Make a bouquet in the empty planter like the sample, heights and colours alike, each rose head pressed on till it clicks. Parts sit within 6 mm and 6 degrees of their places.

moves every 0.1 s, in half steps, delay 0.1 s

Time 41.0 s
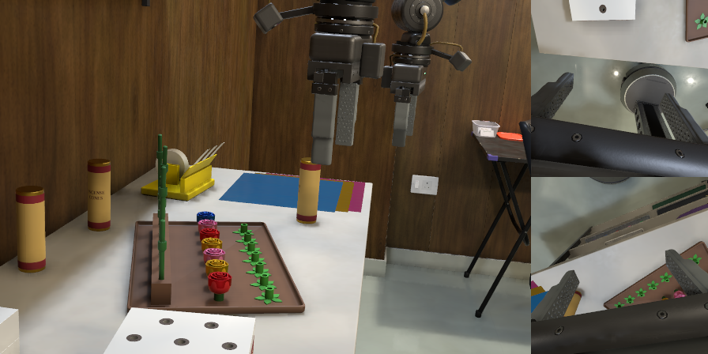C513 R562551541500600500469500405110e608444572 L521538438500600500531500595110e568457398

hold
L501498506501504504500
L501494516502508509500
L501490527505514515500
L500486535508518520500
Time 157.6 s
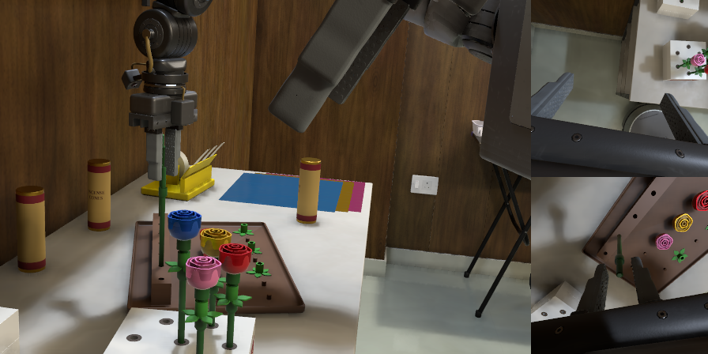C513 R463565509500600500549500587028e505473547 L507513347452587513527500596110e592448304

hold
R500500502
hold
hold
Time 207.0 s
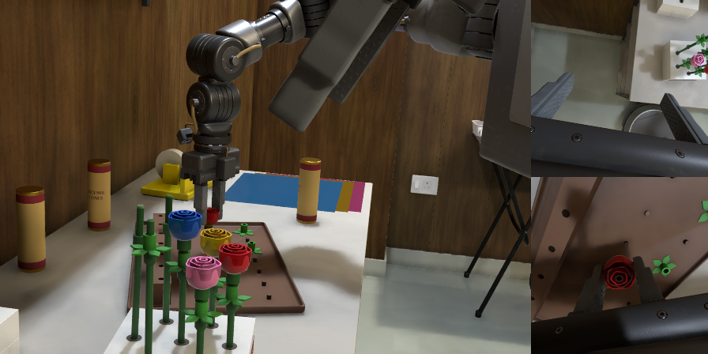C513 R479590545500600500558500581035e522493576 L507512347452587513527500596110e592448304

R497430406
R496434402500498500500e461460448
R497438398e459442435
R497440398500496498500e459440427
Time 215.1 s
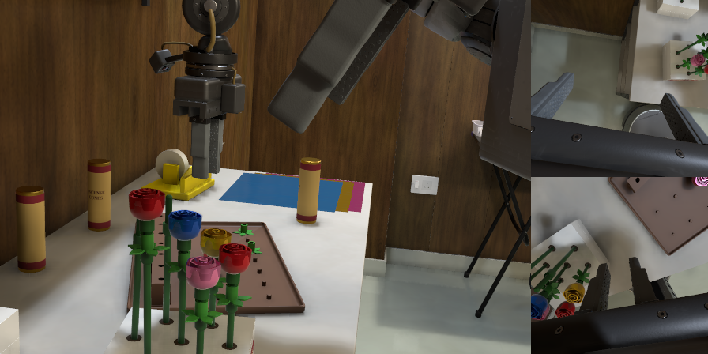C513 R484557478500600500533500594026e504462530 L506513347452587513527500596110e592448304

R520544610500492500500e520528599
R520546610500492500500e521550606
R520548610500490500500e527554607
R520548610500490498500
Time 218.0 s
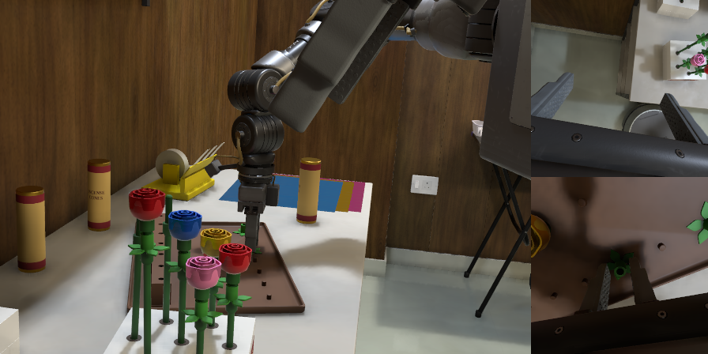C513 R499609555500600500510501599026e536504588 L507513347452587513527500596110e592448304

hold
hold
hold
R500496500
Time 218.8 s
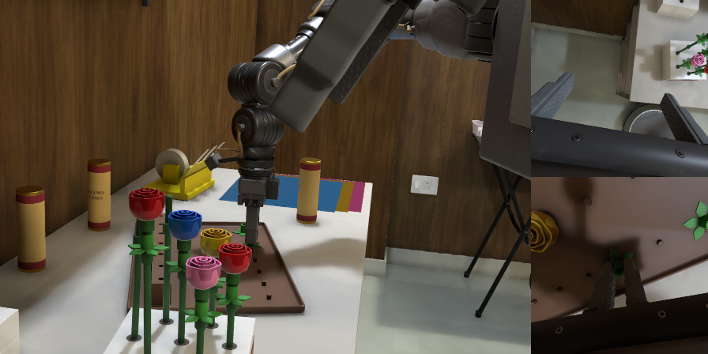C513 R498603553500600499511501599013e537502588 L506513347452587513527500596110e592448304

R480436421500512498500
R476434408500512500500e443466455 Le500500500
R477434404500512500500
R477434404500512500500
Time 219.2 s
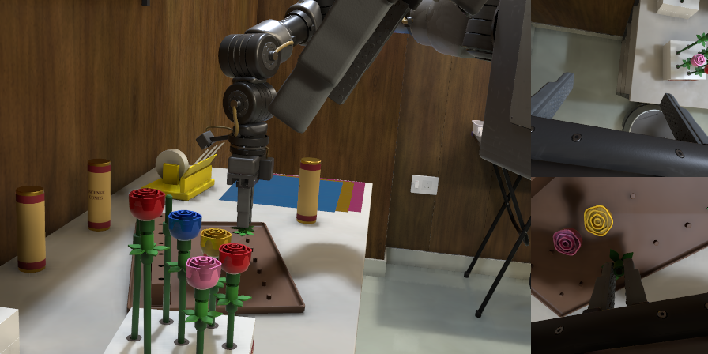C513 R494590535500600500519500598013e526496580 L506513347452587513526500596110e592448304

R478438402500512498500
R476438400500512498500e437446423
R476440402500512500500e442438416
R476440402500512500500e451436416
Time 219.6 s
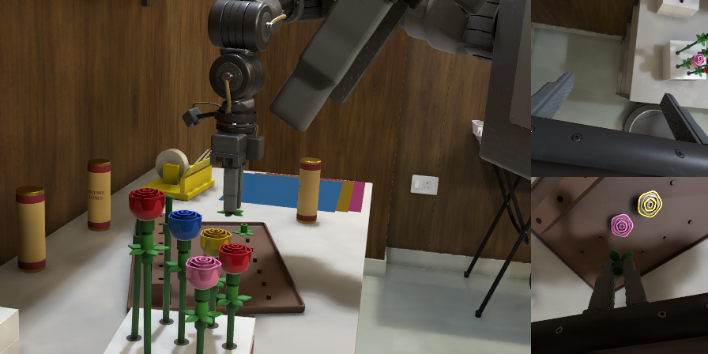C513 R489577516500600500528500596013e514486566 L506513347452587513526500596110e592448304

R476440400500512500500e457438415
R476440400500512500500e462446411
R476442400500512500500e468454413
R474444400500512500500e475450408
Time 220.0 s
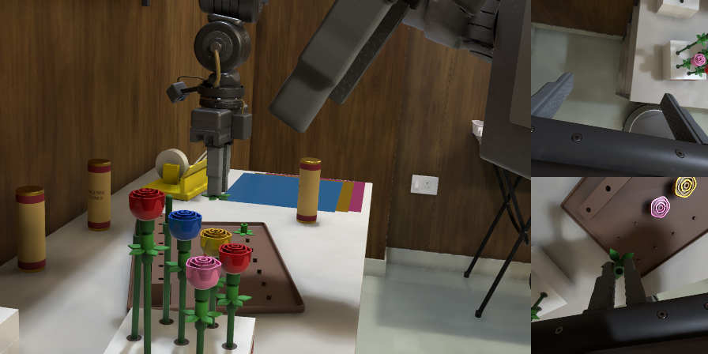C513 R484565496500600500536500593013e506475548 L507513347452587513526500596110e592448304

R474444400500512500500e482442403
R474444400500512500500e487450404
R476442398498512500500e489462404
R476444398498512500500e494468403
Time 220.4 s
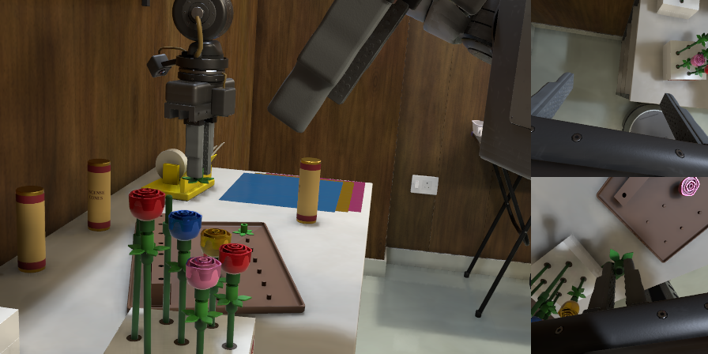C513 R478554475501600500544500590013e502465528 L507513347452587513526500596110e592448304

R476446400500512502500e505456397
R474448400500512502500e510458392
R474448398500512502500e512470390
R475450396500512500500e515484389
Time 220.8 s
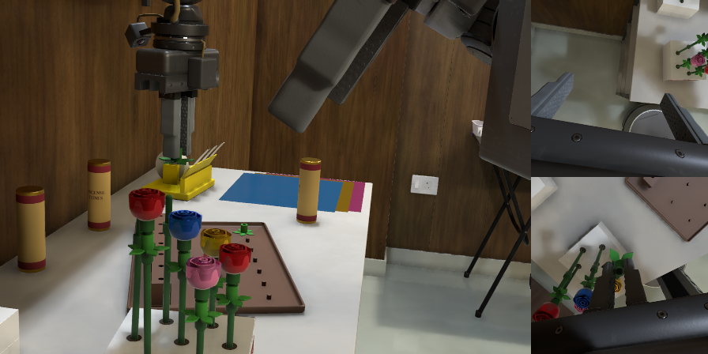C513 R473543455500600500551500586013e503457506 L506513347452587513526500596110e592448304

R476456398500512500500e519492386
R475462404500512500500e527492387
R480478423500508502500e528494406
R486492444500506502500e521502431
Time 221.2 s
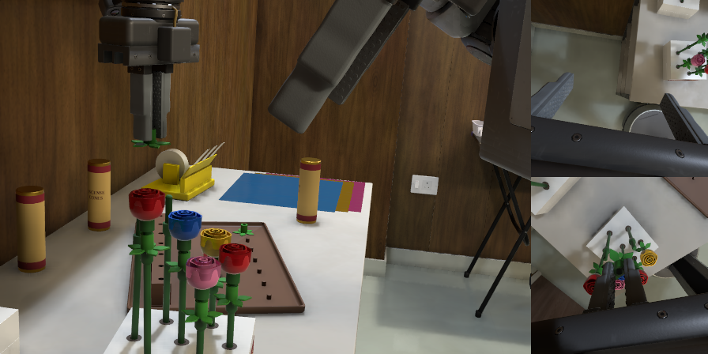C513 R468536437501600500557499582013e506456489 L506513347452587513526500596110e592448304

R493512472e504514468
R496524491498502500500e493516493
R498522502
hold
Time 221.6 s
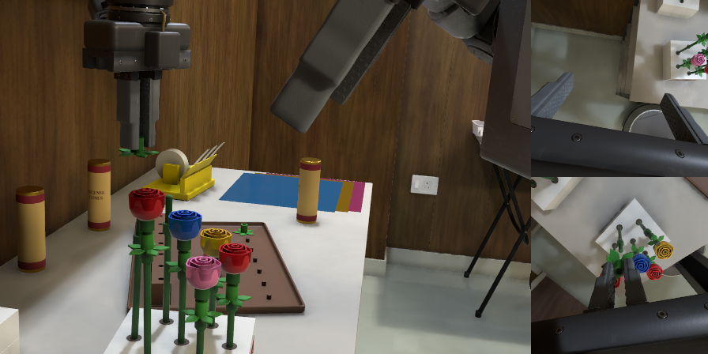C513 R467539432500600500559500581013e508458480 L506513347452587513527500596110e592448304

hold
hold
hold
hold
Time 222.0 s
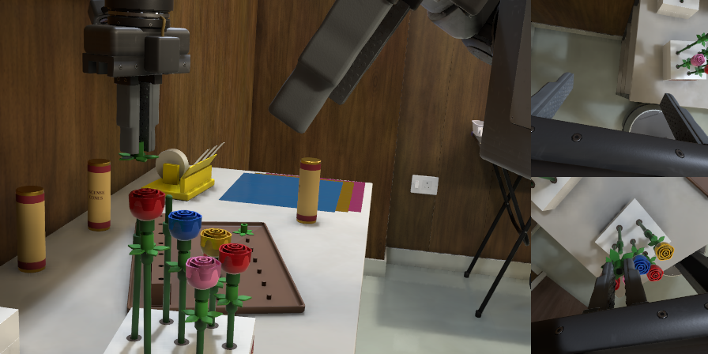C513 R467539432500600500559500581013e508458480 L507513347452587513527500596110e592448304

R504522499
R507544497
R509552496
R505546497
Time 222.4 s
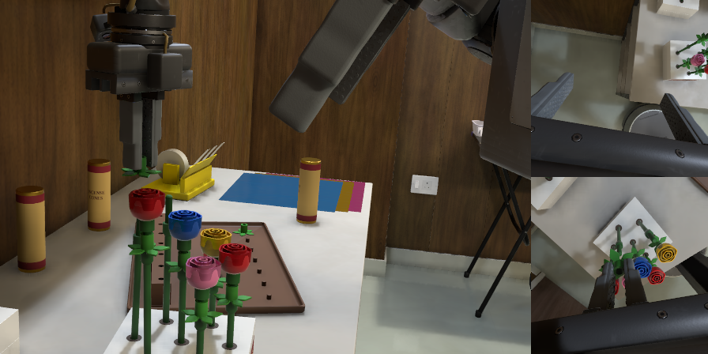C513 R468546431500600500559500581013e506462480 L506513347452587513527500596110e592448304

R502536498
R502526500
R500516500
R500512500
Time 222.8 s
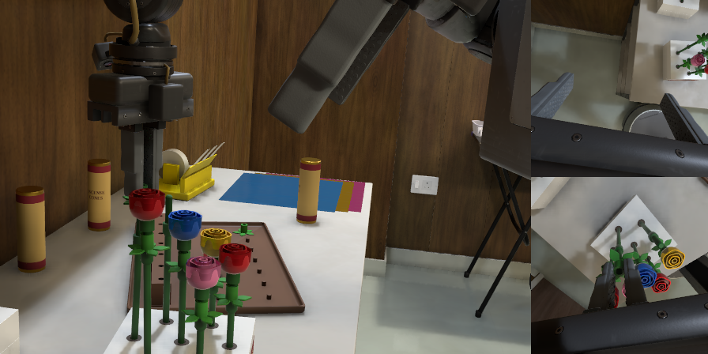C513 R468551431500600500559500581013e504466481 L506513347452587513527500596110e592448304

R500510500
R500512500
R498516502
R495520503
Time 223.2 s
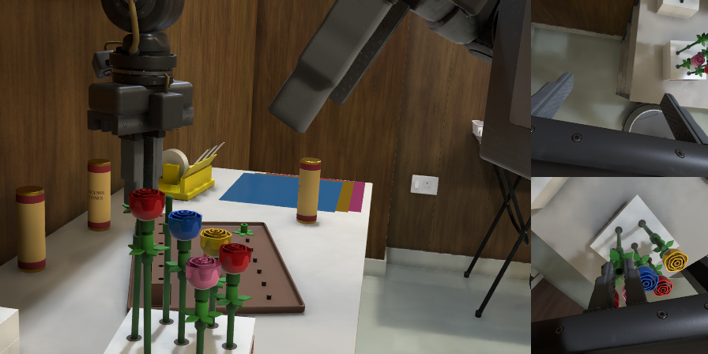C513 R468554431500600500559500581013e503467481 L507513347452587513527500596110e592448304

R493524507
R493526507
R493524505
R496518501
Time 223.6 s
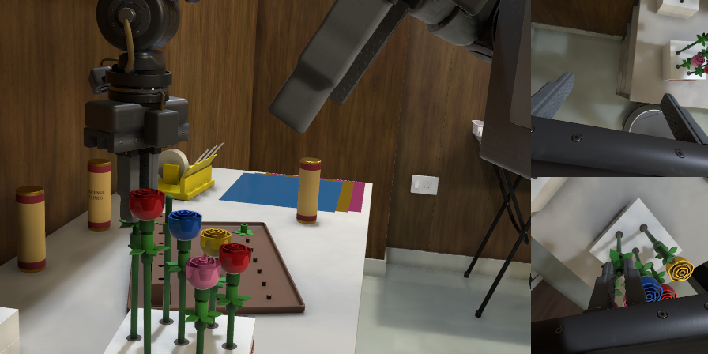C513 R467559432500600500559500581013e502471481 L506513347452587513527500596110e592448304

R500512500
R502508500500500500511
hold
hold
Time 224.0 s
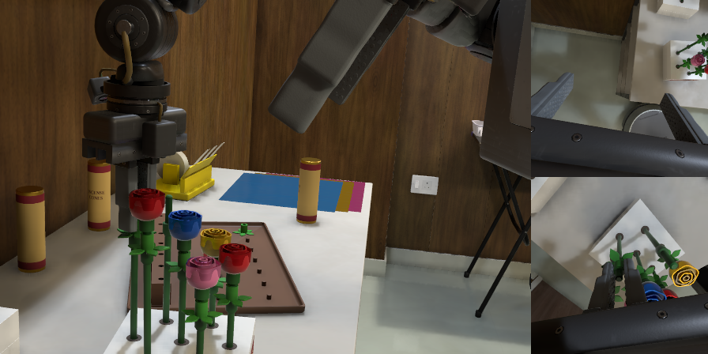C513 R466561432500600500559500581013e502472481 L507513347452587513527500596110e592448304

hold
hold
hold
R500472500
R500442500
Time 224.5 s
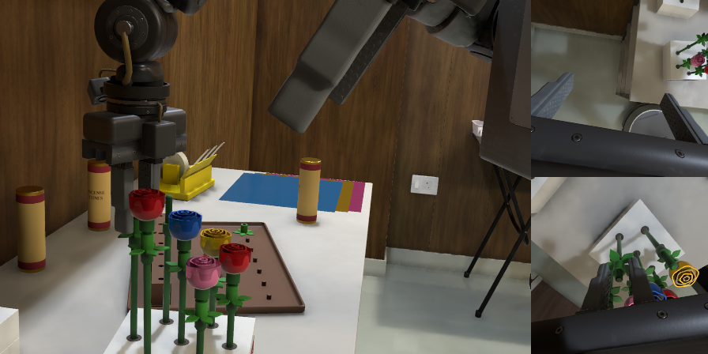C513 R466561432500600500559500581024e501472481 L506513347452587513527500596110e592448304

R503410494
R509398485
R516406466500498500500
R522432449500498500526
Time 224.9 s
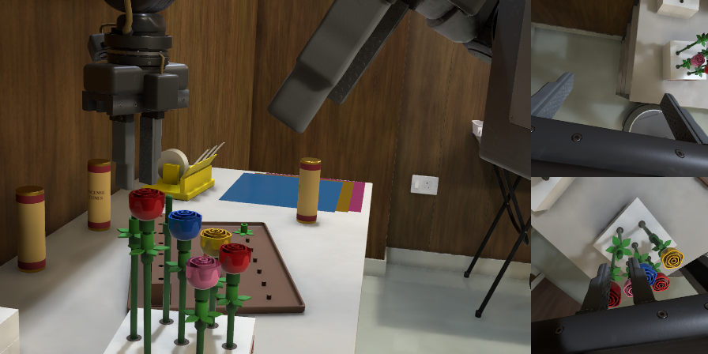C513 R467543430500600499559500581024e507460478 L506513347452587513527500596110e592448304

R522470447
R518498457
R511524476
R503530493
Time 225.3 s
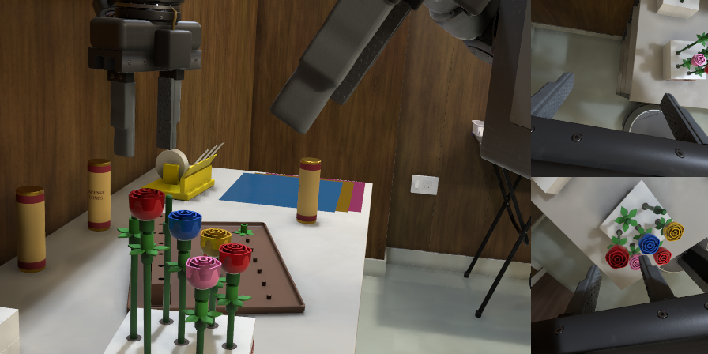C513 R471538420500600500558500581050e511460470 L507513347452587513526500596110e592448304

R500522502
hold
R500502500
hold
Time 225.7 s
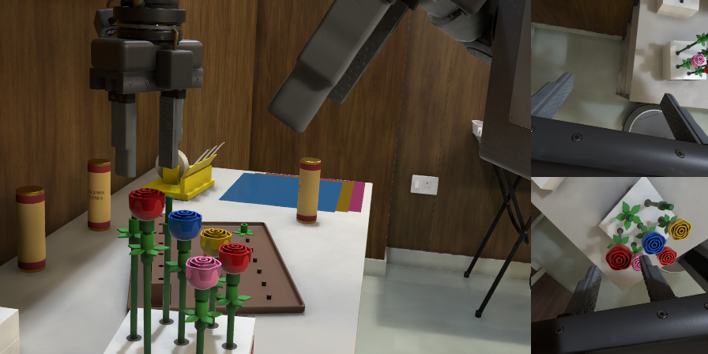C513 R471541420500600500559500581050e510462470 L506513347452587513527500596110e592448304

hold
hold
hold
R500500502
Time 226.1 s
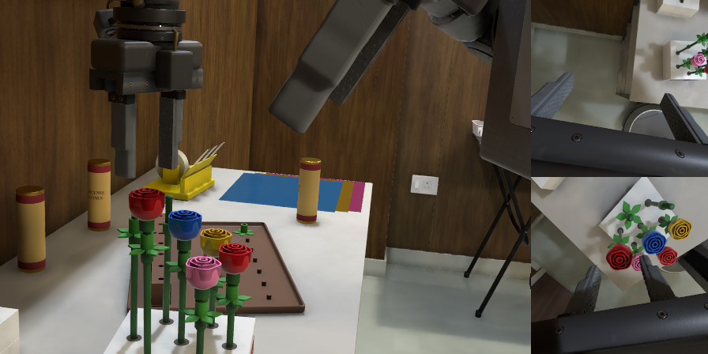C513 R471542420500600500558500581050e510462470 L506513347452587513527500596110e592448304

hold
hold
R500518500e498504498
R500534500
R500544500
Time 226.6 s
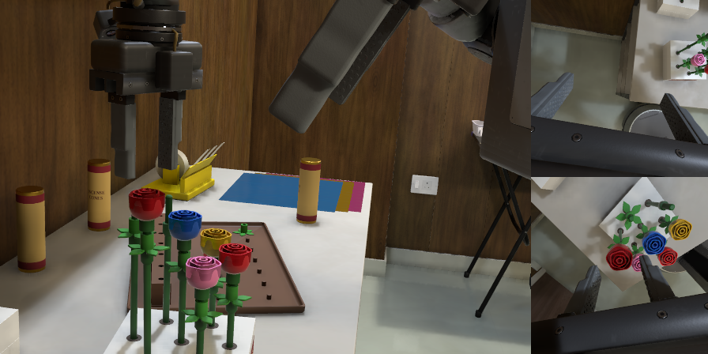C513 R471544420500600500558500581050e509463470 L507513347452587513527500596110e592448304

R500540500
R500534500
R500522500
R500510500
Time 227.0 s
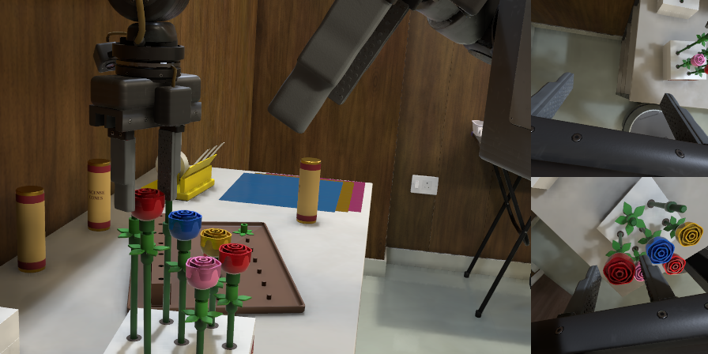C513 R471551420500600500559500581050e507467470 L506513347452587513527500596110e592448304

R502504500
hold
R500500500500500500482
hold
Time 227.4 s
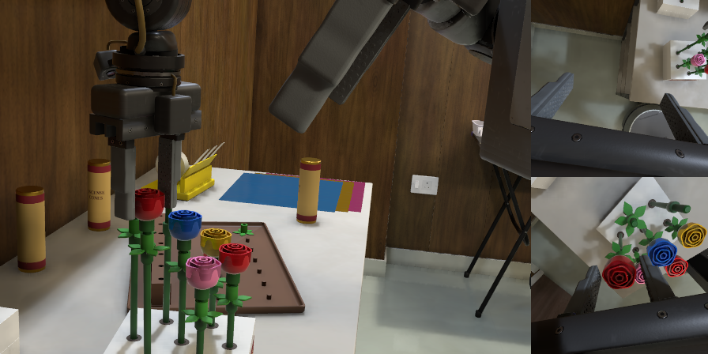C513 R471552420500600500559500581050e507468470 L507513347452587513527500596110e592448304

hold
hold
hold
R502500500500500500495
R504500499
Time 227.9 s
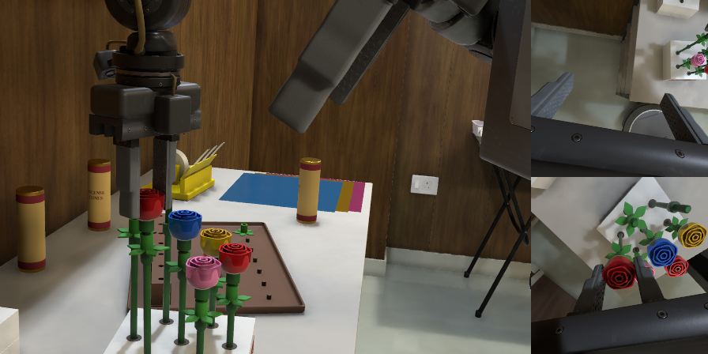C513 R471552420500600500559500581036e507468470 L506513347452587513527500596110e592448304

R507500497
R507500497
hold
R502500500500500500511
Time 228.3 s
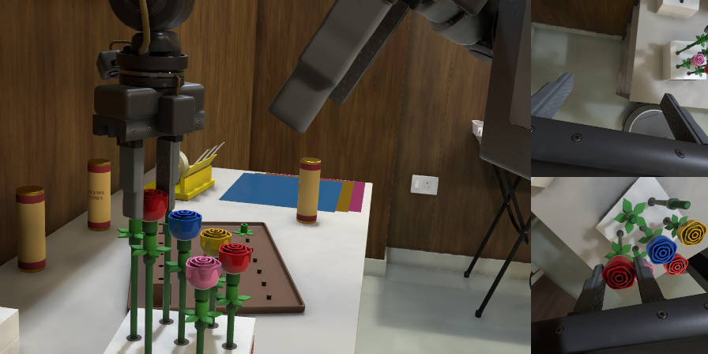C513 R472552419500600500559500581035e507468470 L507513347452587513527500596110e592448304

hold
hold
hold
R500498500
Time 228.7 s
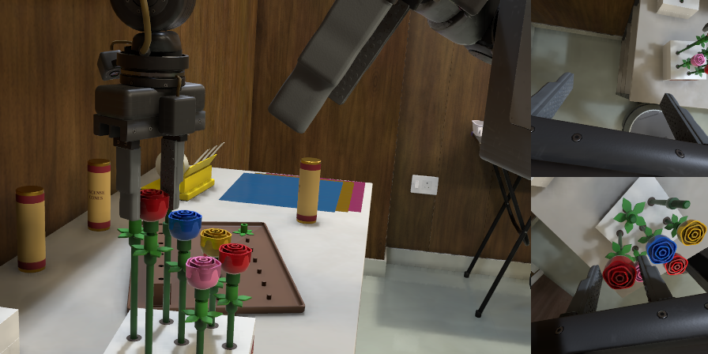C513 R472552419500600500559500581046e507468470 L506513347452587513527500596110e592448304

hold
hold
hold
R500476500
R500452502
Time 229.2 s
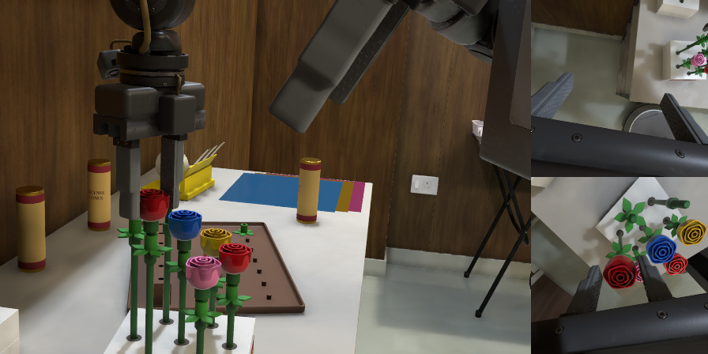C513 R472552419500600500559500581046e507467470 L506513347452587513527500596110e592448304

R501440504
R502446511500502500500
R502466535500508500500
R502486564500512500504
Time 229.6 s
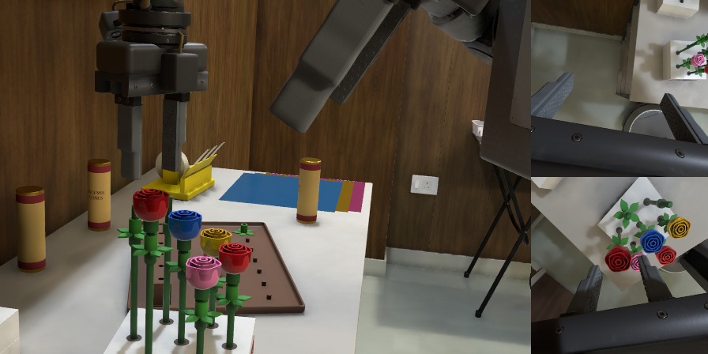C513 R473540422500600500560500580046e509460473 L507513347452587513527500596110e592448304

R503508592500516498500
R504522609500520498500e469494612
R507532615500522500500
R507536613500522500500
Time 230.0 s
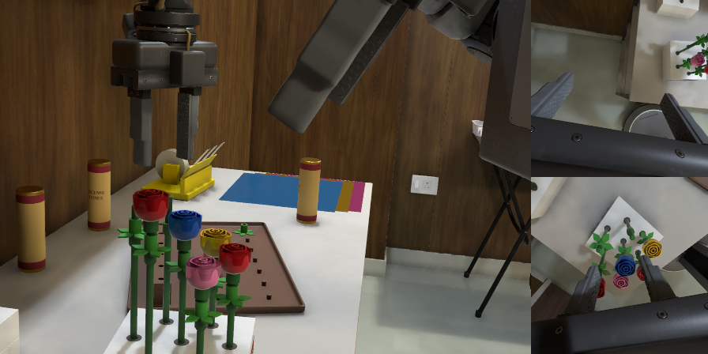C513 R474544442500600500570500571050e503459495 L506513347452587513527500596110e592448304

R508538609500520500500
R506542609500520498500
R506544609500520498500
R506546609500522500500e500524598
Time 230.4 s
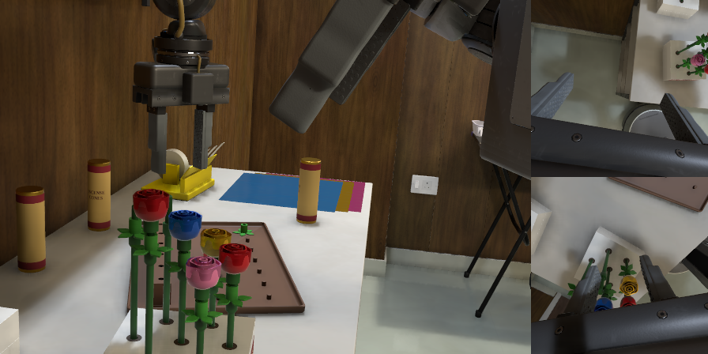C513 R476552464500600499580500560050e501464518 L506513347452587513527500596110e592448304

R506546607502522500500
R508546607502520500500
R507548605500520500500
R507550605500520500500
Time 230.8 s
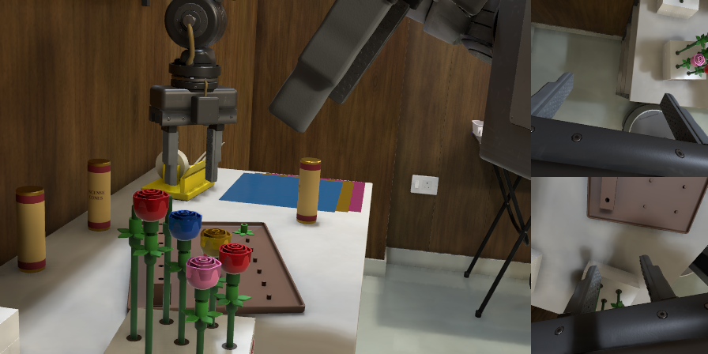C513 R477561483500600500587500550050e502468532 L507513347452587513527500596110e592448304

R507552605500522498500e521534583
R507552605500522498500e526532580
R505552603500520500500
R507554605502520500500
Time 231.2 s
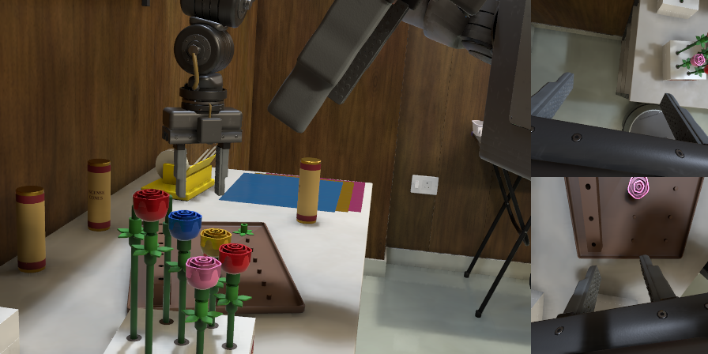C513 R479572507500600499594500535050e508477554 L506513347452587513527500596110e592448304

R507556603502520500500
R506556601500522500500e537552572
R506560599500522500500e540554569
R505560593500520500500e538550558
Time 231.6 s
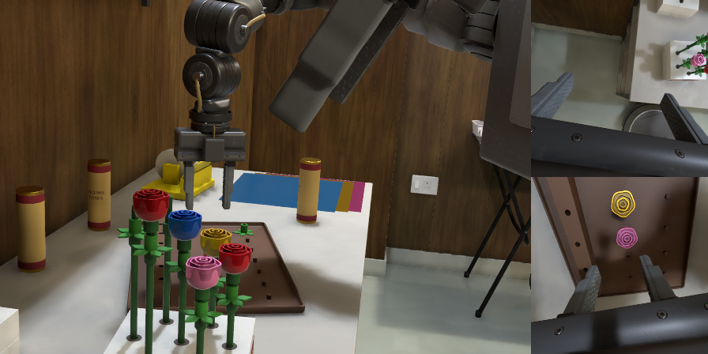C513 R480584527501600499598499520050e516487568 L506513347452587513527500596110e592448304

R503554572502516502500e529548540
R503548551502512502500e521542528
R503542527500508500500
R500534510
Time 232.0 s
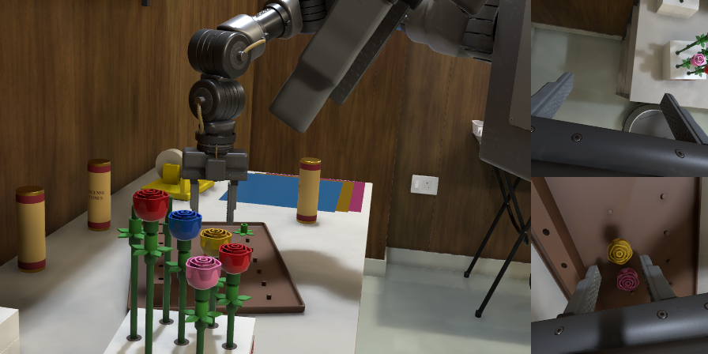C513 R481594539500600500599500511050e520496575 L506512347452587513527500596110e592448304

R500522500500500500500
hold
hold
hold
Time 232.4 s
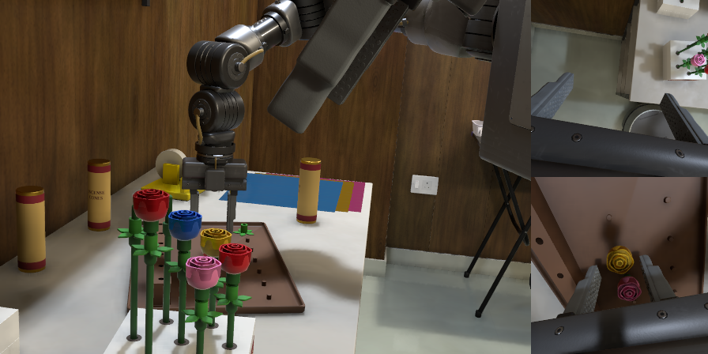C513 R481597539500600500599500511050e520497574 L506513347452587513527500596110e592448304

hold
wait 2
R500500498
hold
hold
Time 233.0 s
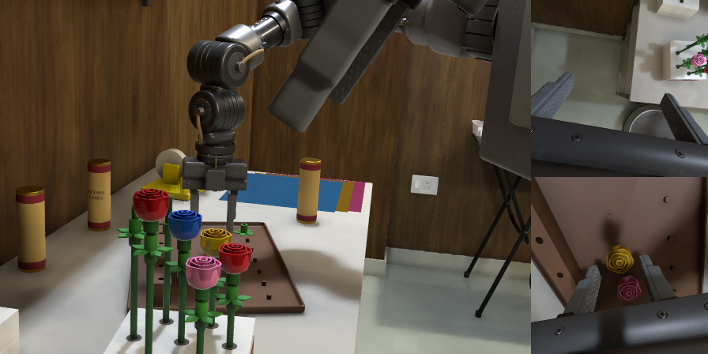C513 R481597539500600500599500511050e520497574 L506513347452587513527500596110e592448304

hold
R500512500500494500500
R500524500500490500500
R500534500500490500500
R500536500500494500500
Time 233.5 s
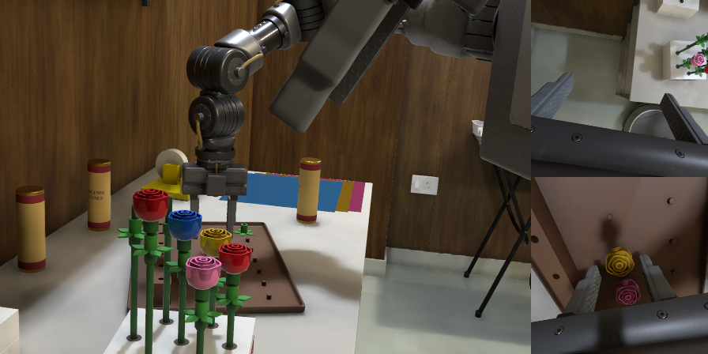C513 R481600538500600500599500515050e519498574 L507513347452587513527500596110e592448304

R500530500
R500520500
R500510500
hold
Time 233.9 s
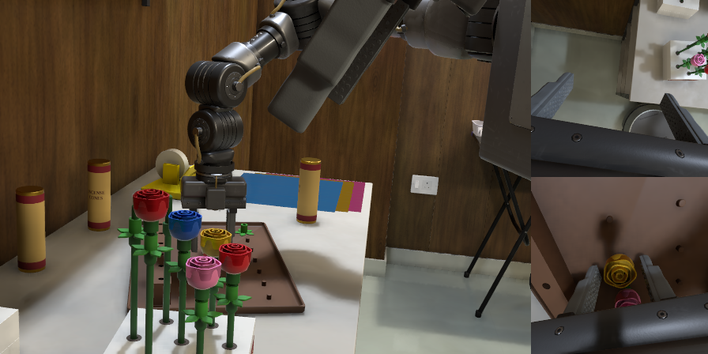C513 R481606539501600500599500517050e518502572 L506513347452587513527500596110e592448304

hold
R500500500500498500460
R500500500500498500460
R500500500500500500460
R500498500500500500460
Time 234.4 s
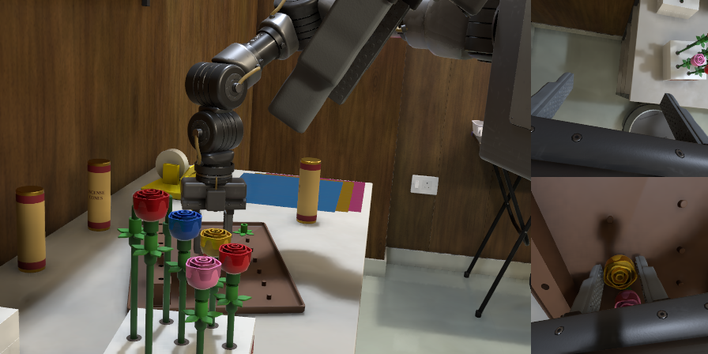C513 R481606539500600500598500518036e518502572 L506513347452587513527500596110e592448304

hold
hold
R500496500
R500476500
R497450495
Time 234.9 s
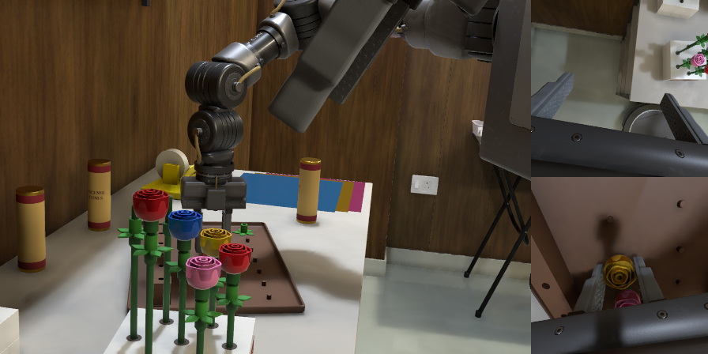C513 R481605539501600500598500518035e518501572 L506513347452587513527500596110e592448304

R491422484
R483404470e494448491
R479402451500498500500e482444474
R475408438e474446463
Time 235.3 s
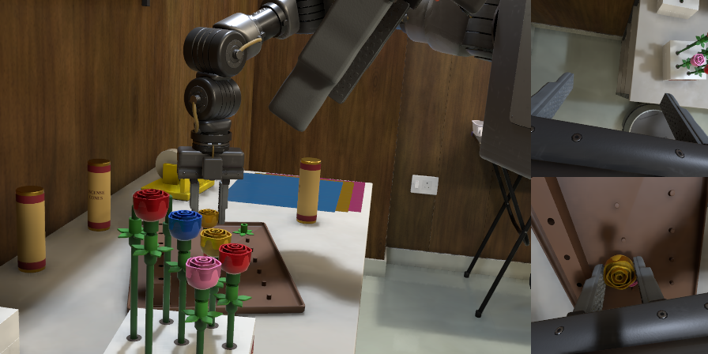C513 R479589535500600499598500518035e519495573 L507512347452587513527500596110e592448304

R475418426502496498500
R474420420
R475430414500498500500e466446433
R478434410e469440427
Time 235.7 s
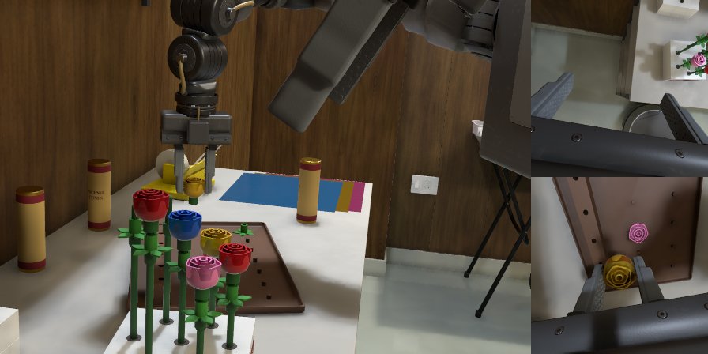C513 R473571517500600500598500520035e511482560 L506513347452587513526500596110e592448304

R479436407500498500500e470446421
R481440405500496500500e472456420
R482444401e478450412
R482446399e482450409
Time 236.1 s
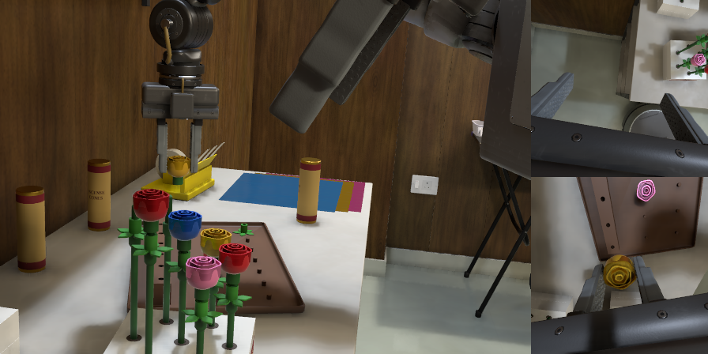C513 R468559498500600500598500522035e505471544 L506513347452587513526500596110e592448304

R485450397500498500500e485458408
R487452396
R489456396498498500500e494466403
R491458395498498500500e501462398
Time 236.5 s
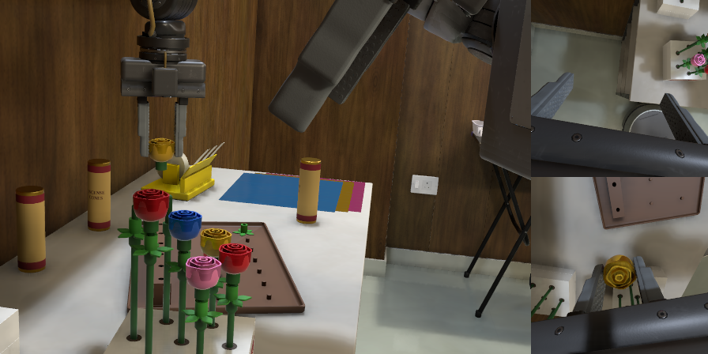C513 R465549477500600500597500523035e502463524 L506513347452587513526500596110e592448304

R494460393
R498460392500496502500
R500464390
R502468391
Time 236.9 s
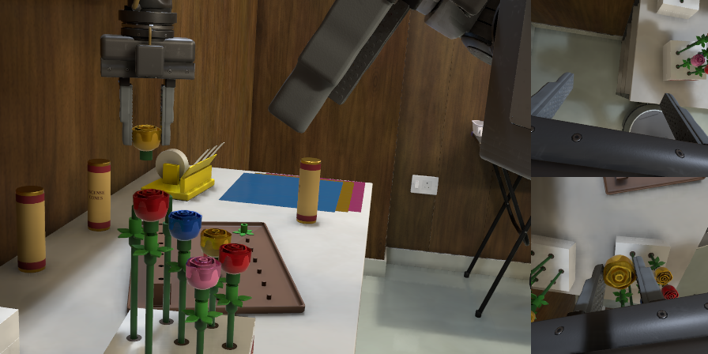C513 R464541456500600500597500525035e503459503 L506513347452587513526500596110e592448304

R506476391500498500500
R509484400
R511496421500498500500
R513506443
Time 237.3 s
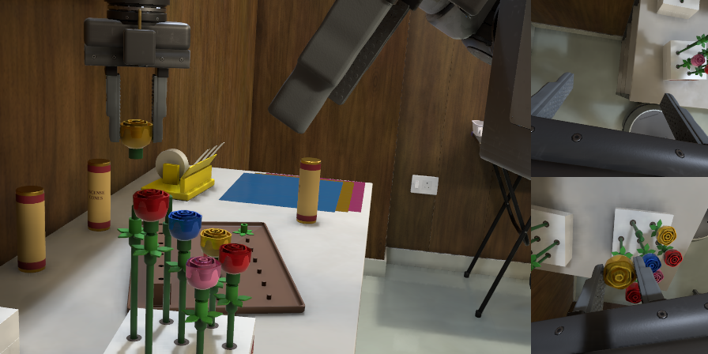C513 R465537435500600500597500526035e506460483 L507513347452587513526500596110e592448304

R509518473
R504526491
R500520500
hold
